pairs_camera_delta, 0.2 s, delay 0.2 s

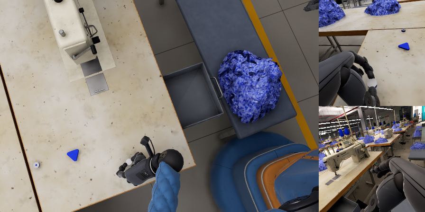R 459 -232 862, -71 46 54, -52 -85 4, 96, tips 17 -13 122, 29 106 124, 6 107 125, -18 107 121. L -103 193 1036, -29 -18 94, 66 -75 6, 7, tips 18 -29 107, 25 -61 109, 6 -44 67, -13 -42 60. Camera 1858, 0 -18 -98

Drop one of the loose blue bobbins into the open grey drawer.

R: position x=+0 y=+0 z=+0 rotation rx=+0.0 ry=-0.1 rz=+0.0 | L: position x=+29 y=-45 z=-5 rotation rx=+4.3 ry=-2.1 rz=+3.5 grip=-3 thumb thumb_x=+0 thumb_y=-1 thumb_z=-1 index index_x=+0 index_y=+3 index_z=-2 middle middle_x=+0 middle_y=+0 middle_z=+0 ring ring_x=+0 ring_y=+0 ring_z=+0
